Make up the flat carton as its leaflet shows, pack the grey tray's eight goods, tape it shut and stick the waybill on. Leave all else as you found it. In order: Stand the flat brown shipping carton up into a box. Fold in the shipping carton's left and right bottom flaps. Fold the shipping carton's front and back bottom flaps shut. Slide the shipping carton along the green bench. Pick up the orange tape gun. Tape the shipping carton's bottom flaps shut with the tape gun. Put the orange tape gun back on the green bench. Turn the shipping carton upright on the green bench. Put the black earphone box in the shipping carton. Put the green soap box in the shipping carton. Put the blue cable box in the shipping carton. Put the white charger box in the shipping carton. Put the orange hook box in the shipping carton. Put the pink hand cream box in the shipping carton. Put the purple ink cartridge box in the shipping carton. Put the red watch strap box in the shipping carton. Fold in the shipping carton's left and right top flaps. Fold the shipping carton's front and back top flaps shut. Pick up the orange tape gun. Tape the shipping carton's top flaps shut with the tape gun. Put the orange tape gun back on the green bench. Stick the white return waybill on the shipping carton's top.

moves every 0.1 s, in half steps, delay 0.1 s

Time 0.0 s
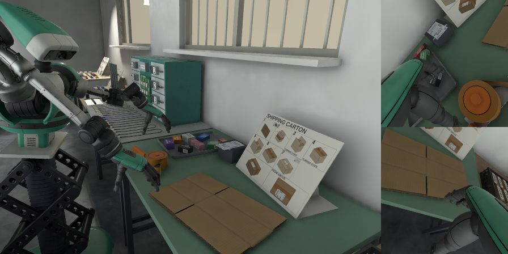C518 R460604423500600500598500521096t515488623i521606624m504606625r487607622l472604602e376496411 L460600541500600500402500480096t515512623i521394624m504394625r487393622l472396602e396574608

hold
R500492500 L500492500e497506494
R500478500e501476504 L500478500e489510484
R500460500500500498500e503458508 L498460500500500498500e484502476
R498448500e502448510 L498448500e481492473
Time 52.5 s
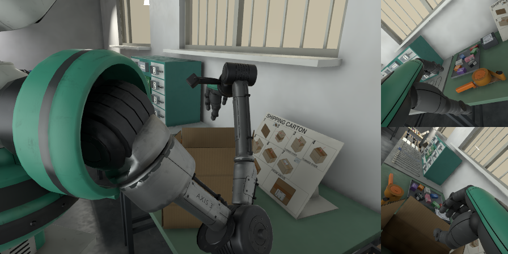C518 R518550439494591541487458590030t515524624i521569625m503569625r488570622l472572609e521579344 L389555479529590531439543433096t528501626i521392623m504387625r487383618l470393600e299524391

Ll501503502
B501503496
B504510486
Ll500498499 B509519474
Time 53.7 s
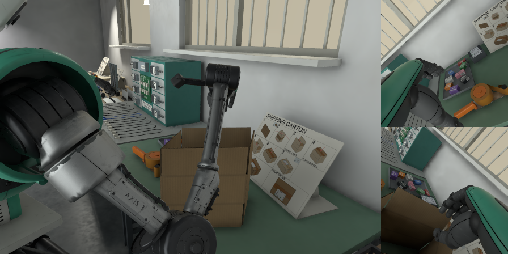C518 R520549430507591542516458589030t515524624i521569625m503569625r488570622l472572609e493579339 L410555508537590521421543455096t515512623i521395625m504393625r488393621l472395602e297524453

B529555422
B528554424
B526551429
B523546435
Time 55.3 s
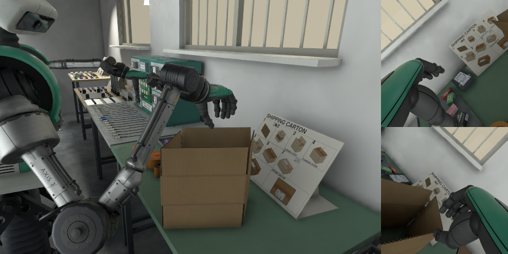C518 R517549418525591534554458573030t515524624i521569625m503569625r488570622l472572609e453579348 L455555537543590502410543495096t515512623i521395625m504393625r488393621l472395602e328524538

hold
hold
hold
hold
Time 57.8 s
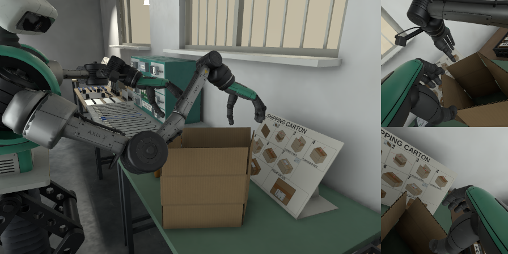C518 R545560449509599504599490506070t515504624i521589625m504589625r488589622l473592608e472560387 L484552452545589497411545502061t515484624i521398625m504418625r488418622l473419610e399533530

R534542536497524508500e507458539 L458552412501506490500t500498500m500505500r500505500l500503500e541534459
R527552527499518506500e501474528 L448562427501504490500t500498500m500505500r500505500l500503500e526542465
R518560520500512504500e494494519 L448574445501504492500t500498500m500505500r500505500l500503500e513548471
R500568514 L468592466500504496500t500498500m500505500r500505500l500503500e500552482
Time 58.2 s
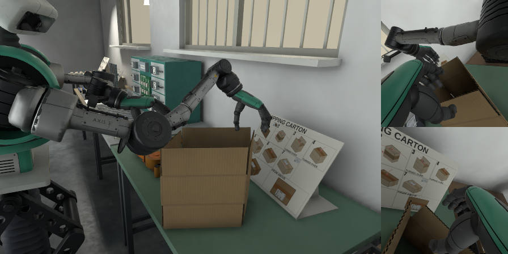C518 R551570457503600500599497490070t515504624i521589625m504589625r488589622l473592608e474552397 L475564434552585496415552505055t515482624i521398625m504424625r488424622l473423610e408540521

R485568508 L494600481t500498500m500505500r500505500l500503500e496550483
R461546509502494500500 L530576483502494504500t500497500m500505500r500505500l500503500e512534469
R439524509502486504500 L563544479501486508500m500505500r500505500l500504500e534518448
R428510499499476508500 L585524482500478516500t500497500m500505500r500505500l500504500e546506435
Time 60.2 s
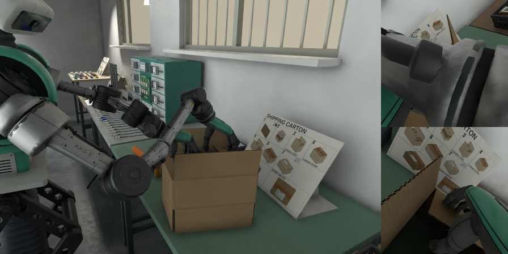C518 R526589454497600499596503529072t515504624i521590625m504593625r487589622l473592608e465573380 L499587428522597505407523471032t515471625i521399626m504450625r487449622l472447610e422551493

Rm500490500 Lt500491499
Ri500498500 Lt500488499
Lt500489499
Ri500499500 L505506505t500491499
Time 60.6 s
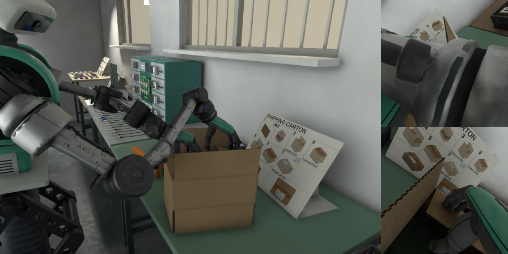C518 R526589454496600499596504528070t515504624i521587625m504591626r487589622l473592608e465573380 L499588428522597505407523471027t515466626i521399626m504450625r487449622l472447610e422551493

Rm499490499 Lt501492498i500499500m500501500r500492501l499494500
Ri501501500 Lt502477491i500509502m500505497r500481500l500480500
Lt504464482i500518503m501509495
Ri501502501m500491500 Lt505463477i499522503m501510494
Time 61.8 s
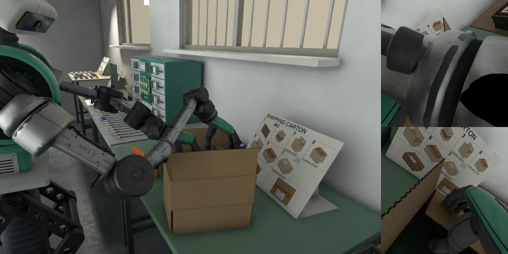C518 R526589454496600499596504528069t515504624i521590625m504587625r487589622l473592608e465573380 L500588429523597506407524471000t518437615i520413629m505457621r487431621l473428609e422552493

Lt501487490i500511500m500503498
Rm500497500
Rm500498500 Lt501493495
Lt500499500i500502500m500499501r500499500l500501500
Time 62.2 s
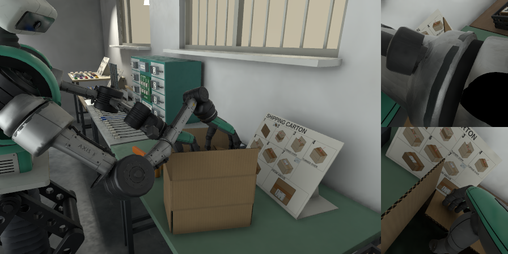C518 R526589454496600499596504528069t515504624i521590625m504587625r487589622l473592608e465573380 L500589429523597506407524471000t518429610i521420629m505460619r487431621l473428609e422551493

Rm500499501 Lt499505504i500497500m500497502r500500501
Lt499511507i500492499m500495503l500501500
Lt498517509i500488498m500494503
Rm500499501 Lt497521510i500485497m500494503
Lt498512506i500491499
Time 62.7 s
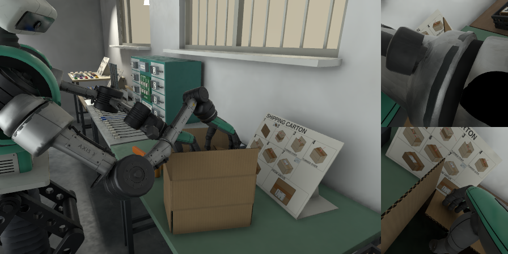C518 R526589454496600499596505528070t515504624i521590625m504588625r487589622l473592608e465573380 L500588429523597506407524471000t518438616i521412628m505457622r488431622l473429609e422551493

Rm500500501 Lt498510504i500494499r500500499
L502502500500502498500t499500500i500502501m500497502
R507502505498508504500 L494496501503506492500t501485492i500513502m500501500
R511494509497516506500 L486490502506510485500t503473482i499522502m500505497
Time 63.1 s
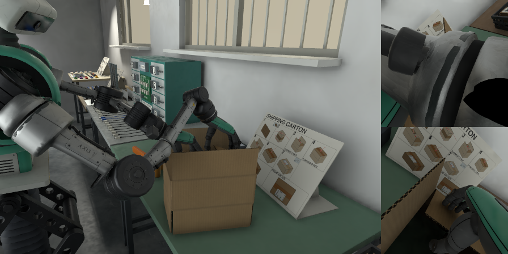C518 R526589454496600499596505528070t515504624i521590625m504588625r487589622l473592608e465573380 L500588429524597506407524471003t517447620i521403626m505455622r488431621l473429609e422552493

R515488512498518504500m500501501 L482486502506514481500i499518501
R514486514500518502500 L478486501506514481500t501489492i500510500
R513490510500514502500m500501501 L482490500506510487500t501497498e491492523
L490496499503506494500t501497498m500503500
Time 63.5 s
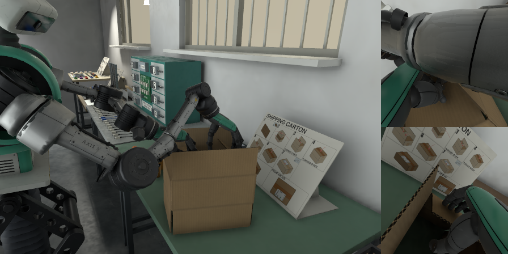C518 R528587456493600499598507517070t515504624i521590625m504589626r487589622l473592608e466570386 L497586429536593507409537481000t518428609i520419629m505460619r488431621l473429609e420551499

R504498500 L498500500
Rm500500499 Lt501496497
Lt499499499i499503500m500501500
L500500500t498505504i500497500m499499501
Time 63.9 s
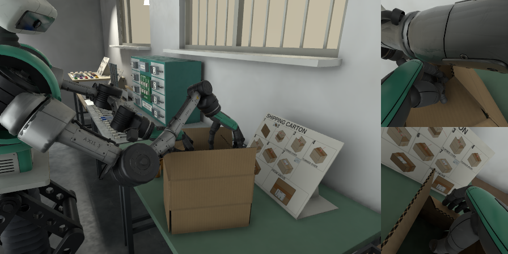C518 R529586456493600499599507514070t515504624i521590625m504590626r487589622l473592608e467568387 L496585429539592508410540484000t521429610i521420629m505461620r488431621l473429609e419550500

R504494502500502498500 L494496497500502500500t497512507i500492499m498497501
R509486505501506494500 L484490496498506498500t497518510i500488499m498492503
R515482508501510492500 L478490495498510496500t498508504i500494499m499495501l500501500
R517486508501510494500 L476494497500512496500t501488492i499509500m501501498
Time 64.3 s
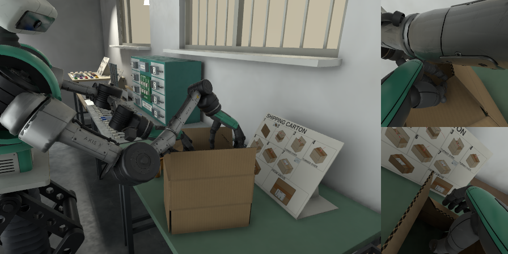C518 R530585457495600499599505512071t515504624i521590625m504590626r487589622l473592608e467568388 L494584429540592507410540486000t518440617i521411628m504457622r487431621l473429609e419550501

R513490506500508496500 L484498498500508498500t503476483i499517500m502506496
L494500499t503482487m501508497
Lt500494496r500499501
L500502500500500500500t498503503i500501500m499503500
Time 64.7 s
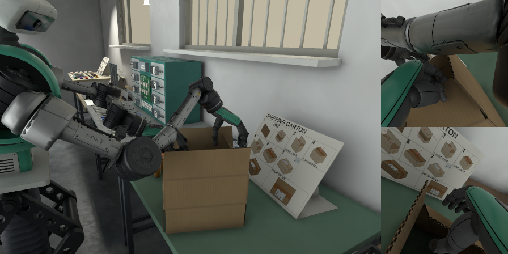C518 R533583458498600499600502506071t515504624i521590625m504590626r487589622l473592608e468566390 L491583428542591504410542491000t520427609i520419628m506458621r488432621l472430609e417550504

R500500500 Lt498509507i500496500m499500501r500499501
Lt497515509i500491499m500497502
Lt499506504i500496500m500496501
Lt502488491i500509500m500500498
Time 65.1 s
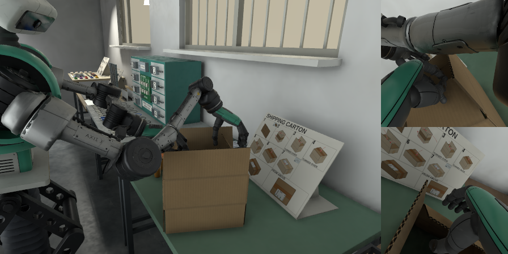C518 R533583458498600499600502506071t515504624i521590625m504590626r487589622l473592608e468566390 L491583428542591504410542491000t518436615i520415628m504460622r488432621l472430609e417551504

Li500511500
Lt501487490i500511500m500502498
Lt500496497i500507500m501504499
Lt499503503i500502500m500502501
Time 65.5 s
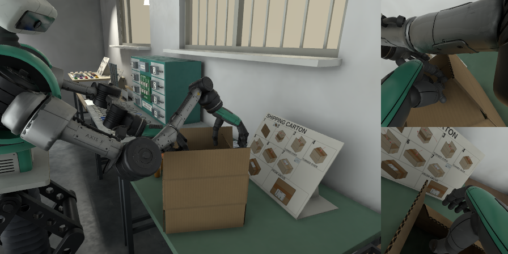C518 R533583458498600499600502506071t515504624i521590625m504590626r487589622l473592608e468566390 L491583428542591505410542491000t519427609i520419628m505460620r488433621l472430609e417551504

Lt499509507i500497500m500499503
R502500500 Lt498515509i500492499m499496503r500500501l500501500
Lt499506504i500496500m500498501
Lt502488491i500509500m500500498
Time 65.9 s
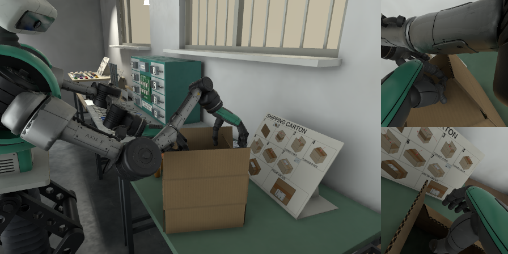C518 R533583458498600499600502506071t515504624i521590625m504590626r487589622l473592608e468566390 L491583428542591504410542491000t518433614i521417628m505461622r488432621l472430609e417551504

Lt503481486i500514500m500501497
Lt502486489
Re505494495 Lt500496497i500507500m501504499
Re519480478 Lt499503502i500502500m500501501
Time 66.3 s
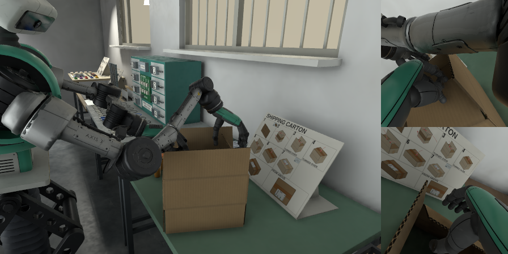C518 R533583458498600499600502506071t515504624i521590625m504590626r487589622l473592608e468566390 L491583428542591505410542491000t519426609i521419628m505460619r488433622l472430609e417551504

R500500500e530466465 Lt499510506i500496499m500499502
R500502498e533458462 Lt498515509i500491499m499496503
R500502498502500502500e533454464 Lt499507505i500496500m500498502
R500500498e528450467 Lt502489492i499509500m500499498l500501500
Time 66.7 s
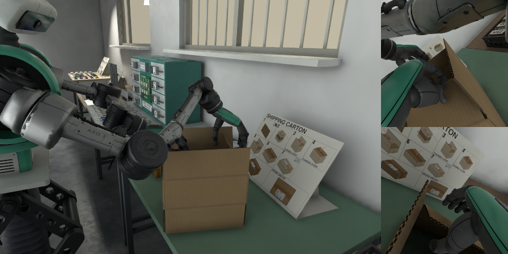C518 R533583459498600499600502507071t515504624i521590625m504590626r487589622l473592608e473559384 L491583428542591505410542491000t518435615i521415627m505460621r488433622l472430609e417551504

R500500496r500501500e525448473 Lt503482487i499514500m500501497
Re523444477 Lt501490493i500507500m500500499
R500502498500500502500e520444480 Lt500495497i500507500m501504500
R500500498e518442484 Lt499503502i500502500m500502501
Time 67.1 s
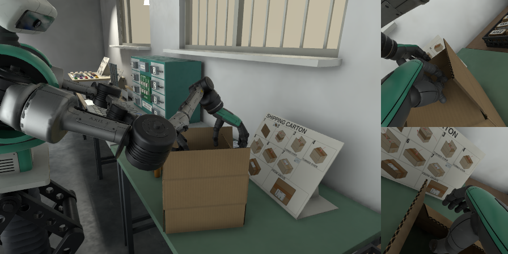C518 R533583458498600500600502507071t515504624i521590625m504590626r487590622l473592608e479548378 L491583428542591504410542491000t519426609i520419627m505460620r488433622l472431609e417550504

R500500498500502500500e516442488 Lt498509506i500497500m500500502
Re511452491 Lt498515509i500492500m499496503
R500500498 Lt499509505i500495499m500497501
Lt501491493i500508500m500498498r500501500
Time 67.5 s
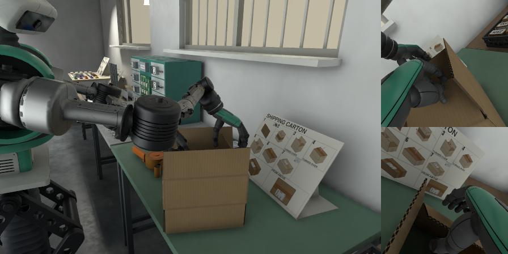C518 R533583458498600500600502506071t515504624i521590625m504590626r487590622l473592608e482537375 L491583428542591505410542491000t517435615i521415628m505460622r488433622l472431609e417551504

Lt503481486i500514500m500501497
Lt501491494i500506500m500500499
Lt501494496i500508500m501505499
Lt500497497i500507499
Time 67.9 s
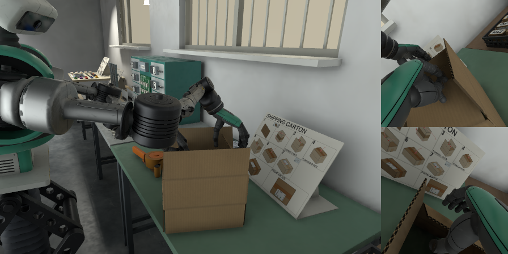C518 R533583458498600500600502506071t515504624i521590625m504590626r487590622l473592608e482536375 L491583428542591504410542491000t518427609i521419627m504460620r488434622l472431609e417551504

Lt499502502i500502500m500502500
Lt498509506i500496500m500497502
L500498500t498509508i500501499m500495503r500501500l500502500
L498486500t496520511i500503498m499489504r500498500l500499500
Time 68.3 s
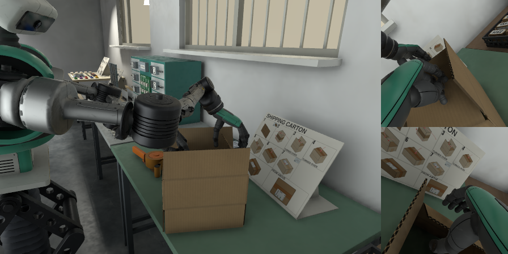C518 R533583458498600500600502506071t515504624i521590625m504590626r487590622l473592608e482536375 L491583428542591504410542491000t519428611i521419627m505462620r488434622l472431609e417551504

L498474500t497533511i500504498m499473506r500494500l500493500
L498468500t497546508i500503499m499469505r500492500l500489500
L498468500t498534504m499473502r500491500e506482503
L498468500t499522501m500486499e506480503
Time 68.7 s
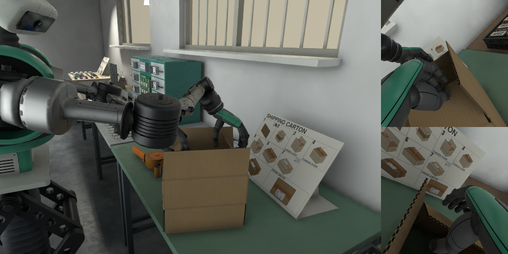C518 R533583458498600500600502507071t515504624i521590625m504590626r487590622l473592608e482536375 L490579428542591504410542491016t516461624i521422625m504438626r488429622l472425609e418549504

L498470500i500501500
L500482500
hold
hold
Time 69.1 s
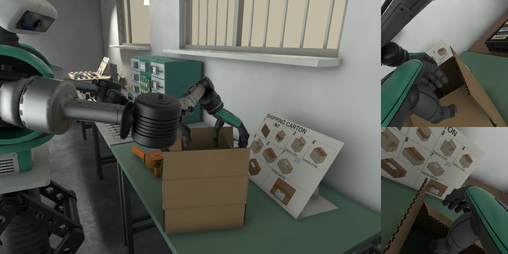C518 R533583458498600500600502507071t515504624i521590625m504590626r487590622l473592608e482536375 L490573428542591504410542491044t515482625i521424625m504424625r488423622l472421609e419546504

hold
hold
R500498500
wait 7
L498498498
hold
hold
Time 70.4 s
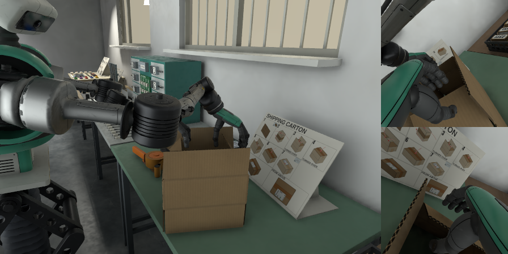C518 R534583458498600500600502507071t515504624i521590625m504590626r487590622l473592608e482536375 L490573428542591504410542491044t515483625i521424625m504424625r488423622l472421609e419546504

L498500500t500497500m500501500r500501500l500501500
Lt500493500i500505500m500505500r500505500l500505500
Ll500506500
Lt500494500i500505500m500505500r500505500l500505500
Lt500495500i500505500m500505500r500505500l500505500
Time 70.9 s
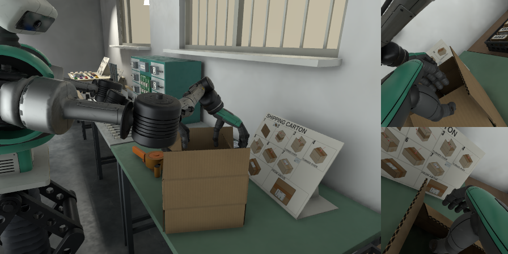C518 R533583458498600500600502507071t515504624i521590625m504590626r487590622l473592608e482536375 L490573428542591504410542491033t515476625i521428625m504428625r488428622l472426609e419546504

Lt500495500i500505500m500505500r500505500l500505500
Lt500495500i500505500m500505500r500505500l501505500
Lt500495500i500505500m500505500r500505500l501505500
Lt500495500i500505500m500505500r500505500l500505500
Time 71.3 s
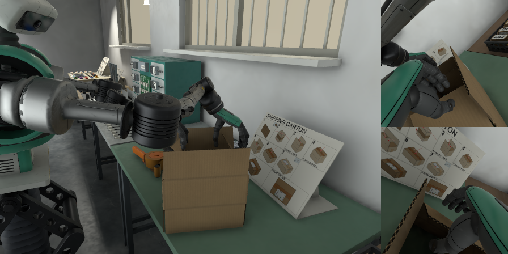C518 R534583458498600500600502507071t515504624i521590625m504590626r487590622l473592608e482536375 L490573428542591504410542491021t515470625i521434625m504435625r488434622l472432609e419546504

Lt500495500i500505500m500505500r500505500l500505500
Lt500495500i500505500m500505500r500505500l500505500
Lt500494500i500505500m500506500r500505500l500505500
Lt500494500i500505500m500506500r500505500l500505500
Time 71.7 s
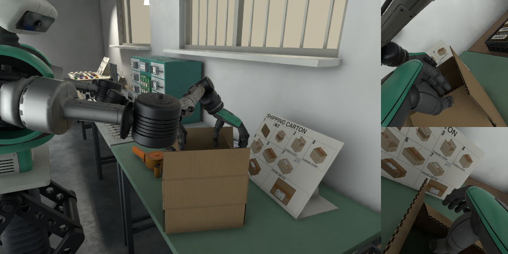C518 R534583458498600500600502507071t515504624i521590625m504590626r487590622l473592608e482536375 L490573428542591504410542491008t515464625i521441625m504441626r488440622l472439609e419546504

Lt500494500i500505500m500506500r500505500l500505500
Li500506500m500506500r500506500l500505500
Lt500498499i500503500m500501499l500504500
Lt501487495i500507497m500503498
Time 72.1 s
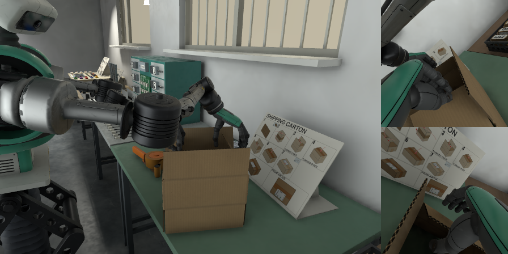C518 R534583458498600500600502507071t515504624i521590625m504590626r487590622l473592608e482536375 L490573428542591504410542491000t515458625i521446626m504449626r488447622l472445609e419546504

Lt503472487i499514493m501507496
Lt503471486i499515493m501508497
Lt502481492i499511495m500505498
Lt501492497i499506498m499502500
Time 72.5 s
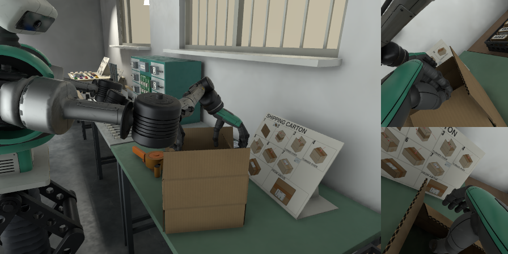C518 R534583458498600500600502507071t515504624i521590625m504590626r487590622l473592608e482536375 L490573428542591504410542491000t515452623i523447625m505450625r488449622l472447609e419546504

Lt500501500i498502500m499500500
Li499502499
hold
Lt500498499i500502499
hold
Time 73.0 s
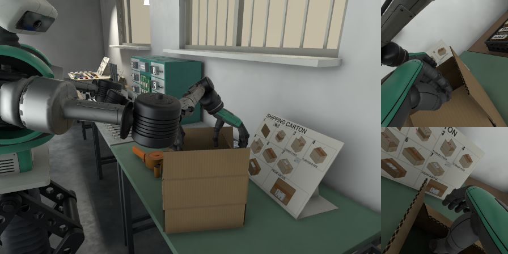C518 R534583458498600500600502507071t515504624i521590625m504590626r487590622l473592608e482536375 L490573428542591504410542491000t515456624i522446625m503449625r488449622l472447609e419546504

Lm501500500
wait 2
R478490497500492500500 L484518486500494498500
R461482493500486500500 L471538474500486498500
R459492491500488502500 L477544473500486500500
R465510492500492502500 L494544485500490504500i499503499
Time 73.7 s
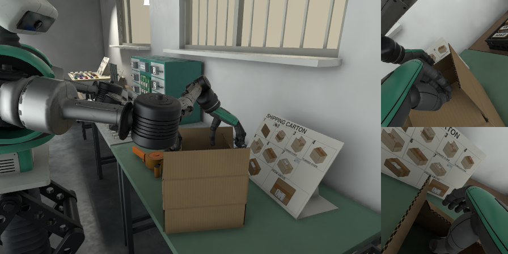C518 R529581458498600500599502512071t515504624i521590625m504590626r487590622l473592608e482536372 L487577425542590506411543486000t515456624i522446626m504449625r488449622l472447609e419549501

R469524488500494504500 L514538504499494508500e499508492
R472530483499494506500 L526532519499496512500t500497499e498500502
R477534475499496508500i499498500 L529530530496496514500t500497499e495502507
R479540471497496510500m500499500 L525534529496496514500e495506509
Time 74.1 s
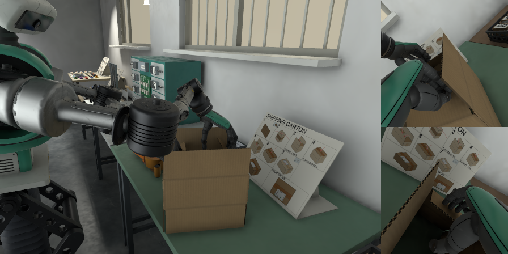C518 R523584455496600500598504517071t515504624i522591625m504590625r487590622l473592608e481537367 L488585425537593508409538481000t515456624i522447625m504449625r488449622l472447609e419552498

R485544474497496512500m500498500 L521536523496496516500
R490548481497498512500m499496500 L518538518498498516500t500491496i499506498m500502499
R495534489 L514524514499500512500t502477488i499514494m500507496
R499506494499500506500m499497500 L509498509499500508500t505465478i498522489m501511494
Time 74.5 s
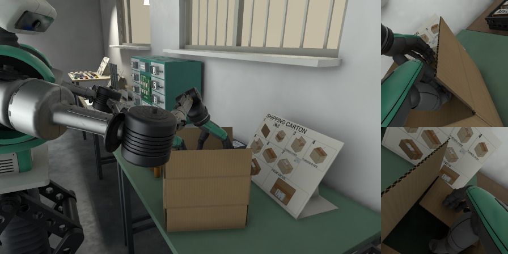C518 R519592450491600498598510520071t515504624i521589625m505591625r487590622l473592608e480540362 L492593430526596506406527478000t515454623i522446626m504449625r488449622l472447609e419553499

R498462496m500499500e504478498 L499452506500500500500t504468480i498520490m501510495
R498426498498502500500m500501500e506464499 L489410505501500494500t505468479i497521489m500509495
R498416498 L483392510501502494500i499523489
R498426500500500500500 L480394518501506494500i501524488
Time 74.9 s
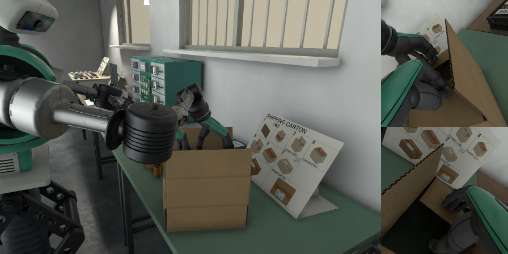C518 R519585449489599498597511519070t515504624i521589625m504589625r487590622l473592608e481537361 L492584432525597506406526478000t515450621i519444626m506450624r488449622l472447609e419550500

R500438496 L485412543501516494500t506468479i499524488e481464556
R501452492 L494434568499526492500m500510495e456470585
R501466490 L502458581497534490500i498525488
R501476490 L504474583497536490500t504475484i499520491m499508496
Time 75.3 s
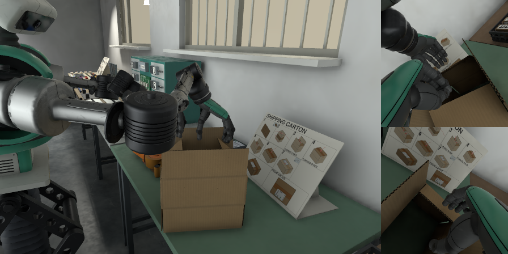C518 R518572448489599498598511519070t515504624i521589625m504589625r487590622l473592608e482532361 L490565440531595503406531489000t515449621i521445626m505450624r488449622l472447609e415543512

R501482488 L506484581497538490500t502482490i499515494m498505498
R500486484 L509484580497538490500t501491494i501511496m498503499
R496492479500500498500 L515486576497538490500t501499498i503506498m500500501
R491498477501500494500 L521488575497538490500t499506501i499501500m500498501e439476541
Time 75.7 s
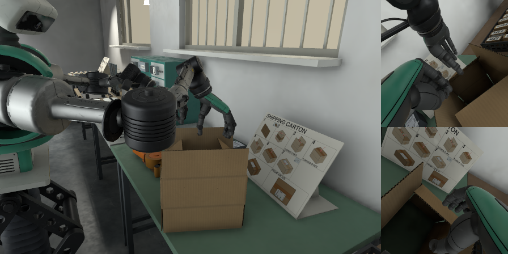C518 R519568446489599498597511519070t515504624i521589625m504589625r487590622l473592608e481531359 L491560457537592492409538514000t515449621i523446626m503450624r488449622l472447609e397542529

R485506472501502492500 L530488570497536490500e458468529
R480512467501502492500 L536486567497536490500e476472517
R478516465501502490500 L541486565495536489500
R478516465503502490500 L541484559495534489500
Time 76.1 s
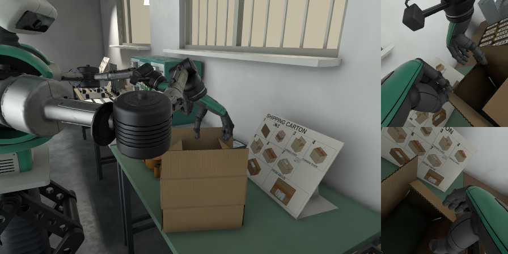C518 R516569440495600499598505518070t515504624i521589625m504589625r487590622l473592608e479531351 L497557472540589480419545538000t514453621i523445626m503450625r488449622l472447609e388536536

R484512478 L526490537497522492500
R495504491500500498500 L509496511
hold
hold
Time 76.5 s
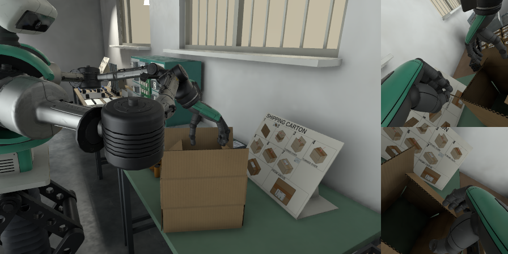C518 R513571435500600500598500518070t515504624i521589625m504589625r487590622l473592608e477532345 L503555480541587471429550549000t514454621i523445626m503449625r488449622l472447609e389537535

hold
L500500500m501500500
Rt500499500i500502500
Rt500491500i500512497m500506499r500502499
Rt500477496i500526492m500518496r500513497l499506497 Li499502500
Rt500468487i500532486m500529490r500527491l498515492
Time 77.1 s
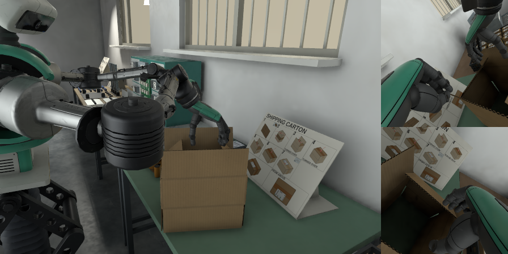C518 R513571435500600500598500518075t515501624i521593625m504591625r487591622l473592608e477532345 L503555480541587472429550549000t514454621i523446626m504449625r488449622l472447609e389537535

Rt500471484i500527485m500533485r501530488l497527481 Li499502499
Rt498483487r501526487l497527479
Rt500493493i500507495m500511493r500515491l498518484
hold
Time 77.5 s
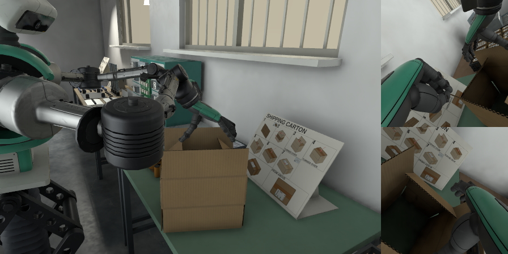C518 R513571435500600500598500518096t514466609i521628609m504627611r488624609l471615594e477532345 L503555480541587472429550549000t514454622i522446626m504449625r488449622l472447609e389537535

Rt501499498r500502498l499504495
R497516510500502500500 L501500512500504500500
R490550529500508500500l500502497 L502500536500508500500
R489578539500510500500 L502500549500510500500
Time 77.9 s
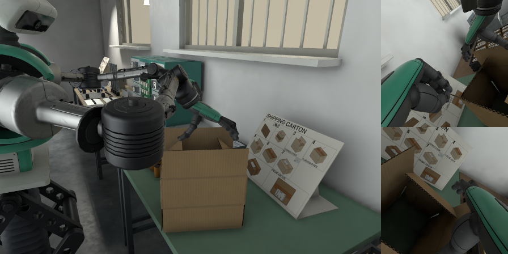C518 R513572436500600500599500517096t515464606i521630607m504630609r488631605l469623586e477533346 L503555481541587471429550550000t514454621i522446626m504449625r488449622l472447609e389538535

R492586529e505528529 L501498538
R496586514500502498500e500524514 L502500518500504500500
R498584502500502498500
R498586498
